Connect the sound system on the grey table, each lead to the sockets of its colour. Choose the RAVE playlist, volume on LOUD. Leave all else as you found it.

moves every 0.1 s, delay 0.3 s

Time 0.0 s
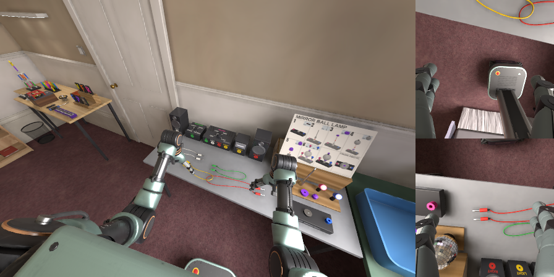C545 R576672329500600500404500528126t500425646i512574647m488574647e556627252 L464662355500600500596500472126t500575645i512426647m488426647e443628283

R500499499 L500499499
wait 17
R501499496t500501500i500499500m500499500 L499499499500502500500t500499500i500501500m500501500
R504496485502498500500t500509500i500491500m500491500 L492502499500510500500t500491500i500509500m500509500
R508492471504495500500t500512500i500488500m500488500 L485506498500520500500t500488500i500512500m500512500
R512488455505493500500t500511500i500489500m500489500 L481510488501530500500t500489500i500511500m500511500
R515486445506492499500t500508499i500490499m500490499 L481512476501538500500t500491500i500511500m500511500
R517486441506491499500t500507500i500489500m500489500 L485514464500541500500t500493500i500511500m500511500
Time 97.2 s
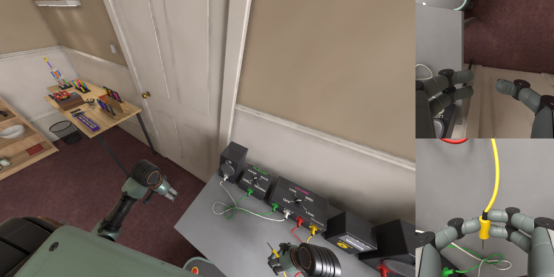C545 R570683266491599513418500443006t500487629i512510630m488511630e558626180 L454660323508599515414500551027t500522630i512478631m488478630e411628249

R514499499
R527498497500503500500
R541500495499512500500
R549503493499521500500
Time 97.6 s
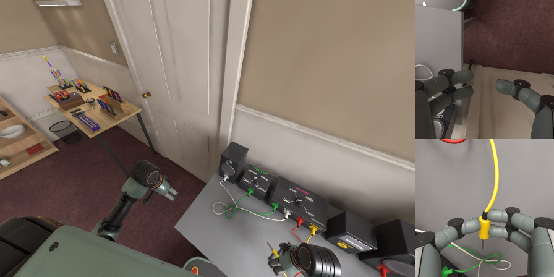C544 R570683266491599513418500443006t500487629i512510630m488511630e558626181 L454660323509599515414500551027t500522630i512478631m488478630e412628249

R554503493499527500500
R553501493499530499500
R553499494500532499500
R551499495500532499500
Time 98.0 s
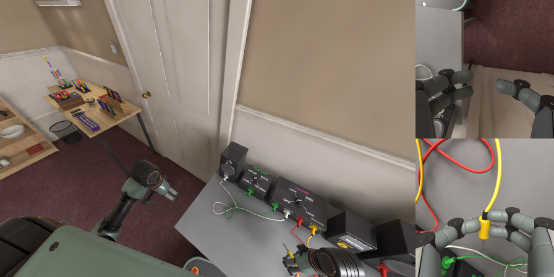C544 R587684264494599513408500461006t500487629i512510630m488511630e584619178 L454660323509599515414500551027t500522630i512478631m488478630e411628249

R552499495501531500500
R553500497501531500500
R552503498501529499500
R551507501502527499500
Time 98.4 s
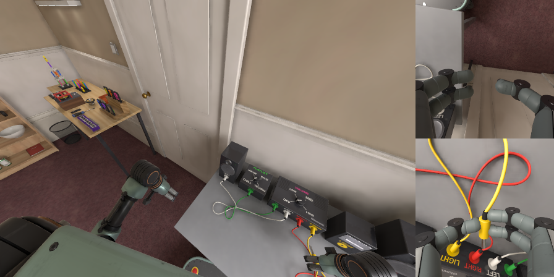C544 R610684261501599514400500505006t500487629i512510630m488511630e610601178 L454660323509599515414500551027t500522630i512478631m488478630e411628249

R543517503502520499500
R534525504501513499500
R523525504501507499500
R515517504
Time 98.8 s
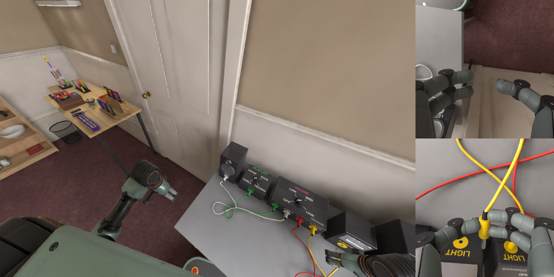C544 R631687261507599514410500543006t500487629i512510630m488511630e621590183 L454660323509599515414500551027t500522630i512478631m488478630e411628249

R509509503
R505504502
hold
R500499500500500500500
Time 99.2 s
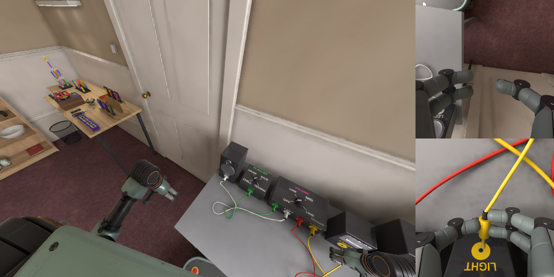C544 R641696263508599514414500551006t500487629i512510630m488511630e615602186 L454660323509599515414500551027t500522630i512478631m488478630e411628249

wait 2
R499499499
hold
R498499499
hold
R498499499
hold
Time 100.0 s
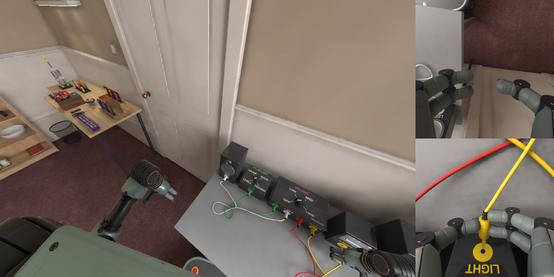C544 R642697263508599514414500551006t500487629i512510630m488511630e614604187 L454660323509599515414500551027t500522630i512478631m488478630e411628249

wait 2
R500498500
R502498501499499500500
R504498502
R503498503
R502499503
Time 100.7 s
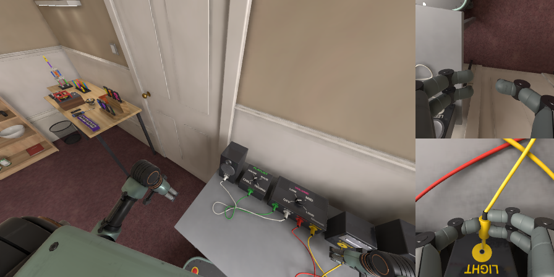C544 R641697263508599514414500551006t500487629i512510630m488511630e614604187 L454660323509599515414500551027t500522630i512478631m488478630e411628249

R502499504
R503499504
R503499504
R502499503
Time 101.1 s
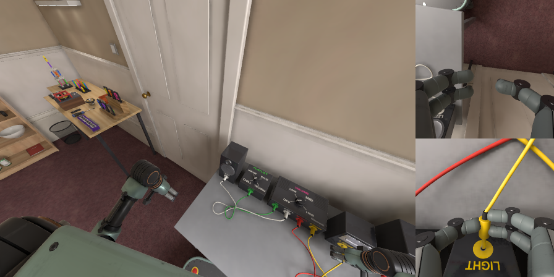C544 R643696264508599514414500550006t500487629i512510630m488511630e614605189 L454660323509599515414500551027t500522630i512478631m488478630e411628249

hold
hold
hold
R502499503
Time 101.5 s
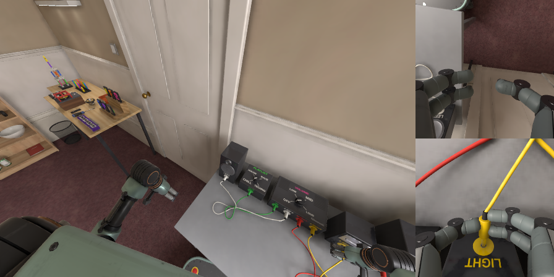C544 R644696266508599514414500551006t500487629i512510630m488511630e613606190 L454660323509599515414500551027t500522630i512478631m488478630e411628249

R505498508
R507498511
R508497512
R508496513
R509495514t500518487i500484490m500483490
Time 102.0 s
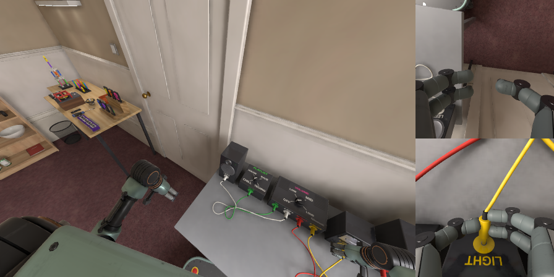C544 R646696268508599513414500550006t500487629i512510630m488511630e613607192 L454660323509599515414500551027t500522630i512478631m488478630e411628249

R510495515
R511494516
R511494516
hold
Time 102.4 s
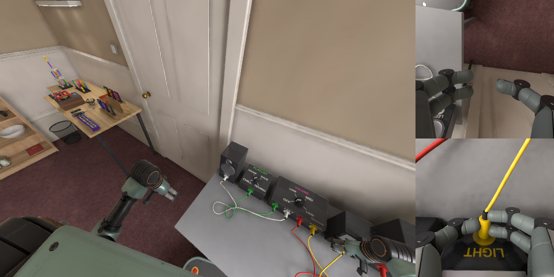C544 R648696271508599513414500551006t500487629i512510630m488511631e613610197 L454660323509599515414500551027t500522630i512478631m488478630e412628249

R508496511
R504497507
R501498503
R499499499
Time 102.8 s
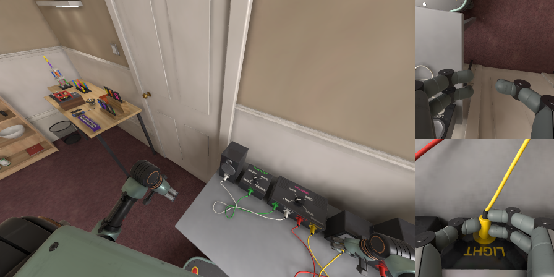C544 R649696273507599512414500551006t500488629i512511631m488511631e613611200 L454660323509598515414500551027t500522630i512478631m488478630e413628250

R498499499
R498499499
Rt500517488i500485491m500484491
Rt500519487i500484490m500482490
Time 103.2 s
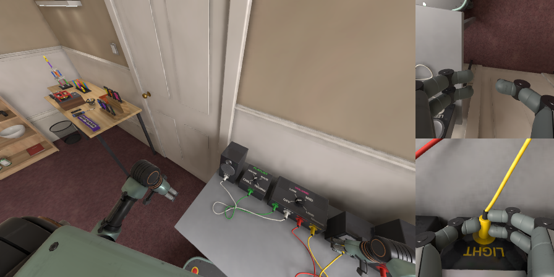C544 R648696271508599514414500551006t500488629i512511630m488511631e613609195 L454660323509599515414500551027t500522630i512478631m488478630e411628249

hold
hold
R500499500t500516488i500486491m500485491
R500499501t500507494i500496495m500494495
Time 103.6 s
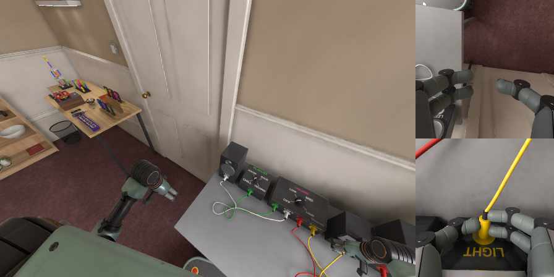C544 R647696271508599514414500551006t500487629i512510631m488511631e613609195 L454660323509599515414500551027t500522630i512478631m488478630e411628249

Rt500495499i500507499m500506499
R501498501t500490502i500511500m500510500
Rt500489503i500512501m500511501
R500496499t500492501m500508501
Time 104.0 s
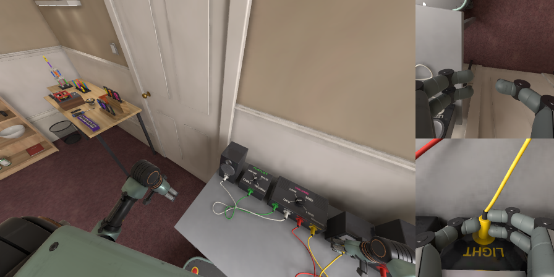C544 R648696271508599513414500551007t500487629i512511630m488511630e613609195 L454660323509599515414500551027t500522630i512478631m488478630e412628249

R498490497t500497499i500503500m500503500
R494485496t500499499i500501500m500502500
R483486501t500492500i500508500m500509500
R470490508t500490501i500509500m500510500
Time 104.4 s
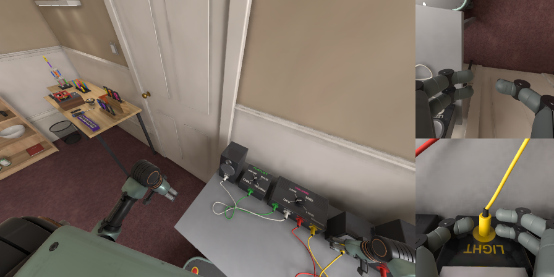C545 R648695271508599514414500550028t500477630i512522631m488522631e613609195 L454660323509599515414500551027t500522630i512478631m488478630e411628249

R457491517
R448490523499499500500t500496500
R443488528499497500500i500502500
R445488530499494500500
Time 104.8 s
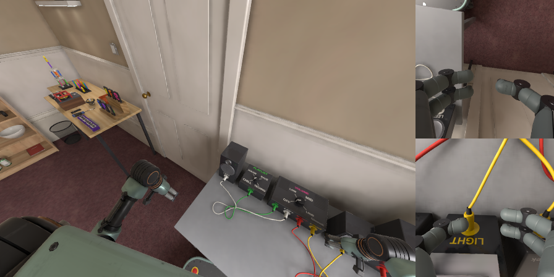C544 R640690273508599514414500550042t500469630i512529631m488529631e613607193 L454660323508599515414500551027t500522630i512478631m488478630e411628249

R448488533498489499500
R451487536497484499500
R453486539497479499500
R456487542496475499500
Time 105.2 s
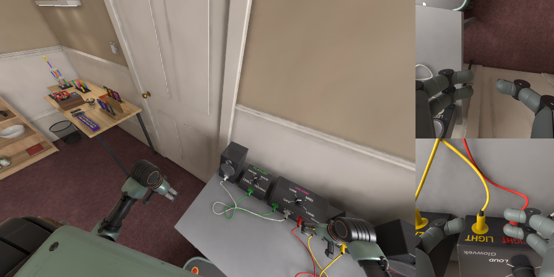C544 R620687283508599513412501547047t500467630i512531631m488532631e600621198 L454660323509599515414500551027t500522630i512478631m488478630e412628249

R459487545495471499500
R462487546495469499500
R465487549496465499500
R468488551496462500500
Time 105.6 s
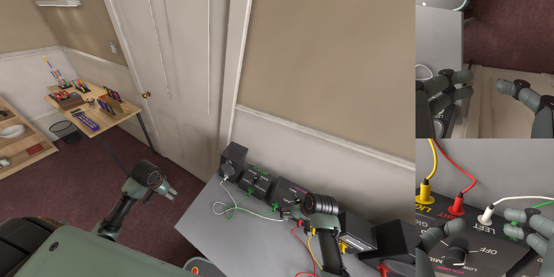C545 R599681302506599510401504514047t500467630i512532631m488532631e578633217 L454660323509599515414500551027t500522630i512478631m488478630e412628249

R471489554495460500500
R475490554495460500500
R477492553496461501500
R479494548497465502500
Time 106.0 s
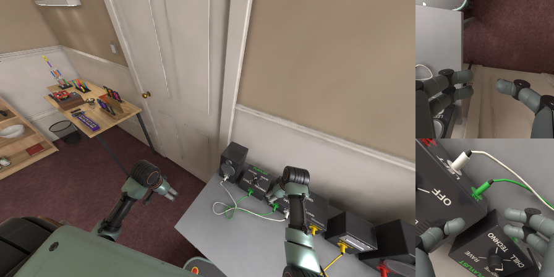C545 R585676323503600505407504464047t500467630i512532631m488532631e563631242 L454660322509599515414500551027t500522630i512478631m488478630e412628248

R483497537499477501500
R487500524500490501500
R491501512
R496500505501499500500
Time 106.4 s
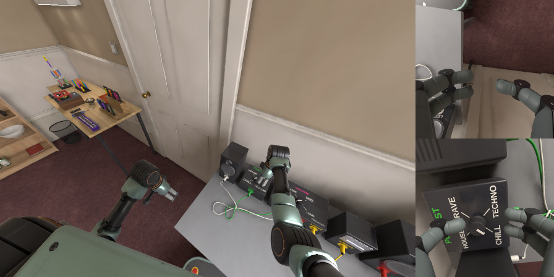C545 R575673345500600499438499422047t500467630i512532631m488532631e560619265 L454660322509599515414500551027t500522630i512478631m488478630e412628248

R499500501
hold
hold
hold
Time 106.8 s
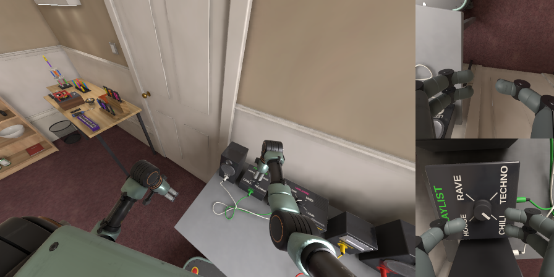C545 R572674350500600499442500419047t500467630i512532631m488532631e559614272 L454660322509599515414500551027t500522630i512478631m488478630e411628248

hold
R501499499
hold
R501499499
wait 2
R501508500
R501517501500501500500t500503500i500496500m500496500
R501520500t500504500i500495500m500495500
R501517500i500495500m500495500
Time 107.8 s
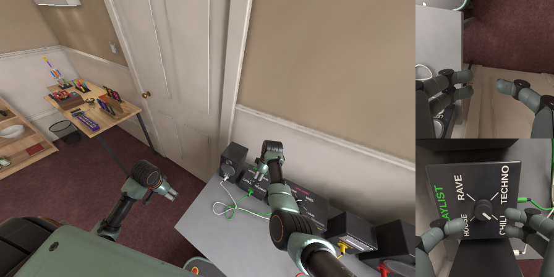C545 R572674351500600500442500419047t500467630i512532631m488532631e559613272 L454660322509599515414500551027t500522630i512478631m488478630e411628248

R501513499t500506500i500495500m500495500
R501509499t500505500i500495500m500495500
Ri500495500m500495500
Rt500503500i500495500m500495500
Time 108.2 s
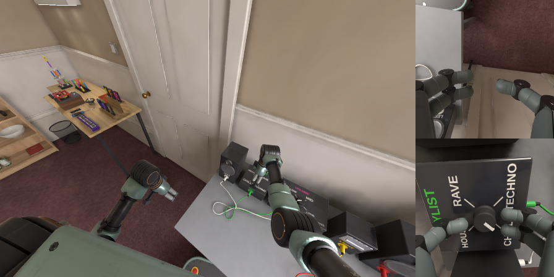C545 R573682351500600499441499419040t500470630i512527631m488527631e560612273 L454660322509599515414500551027t500522630i512478631m488478630e411628248

Ri500495500m500495500
Rt500503500i500495500m500495500
Rt500503500i500495500m500495500
R500499499501502500500t500504500i500495500m500500499
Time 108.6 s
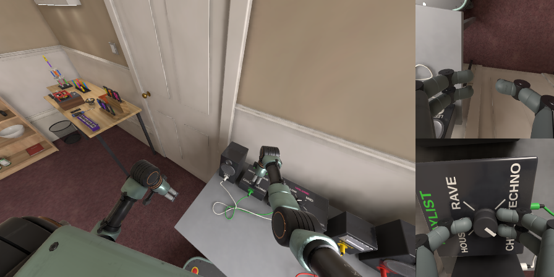C545 R573684351500600500441500419029t500475630i512522631m488522631e561612274 L454660322509599515414500551027t500522630i512478631m488478630e411628248

R500499499501510500500t500502498i500498499m500497498
R500500499500521500500t500509495i500493496m500491496
R500500499500536500500t500514491i500488493m500487494
R501499499500546500500t500512494i500490495m500489496
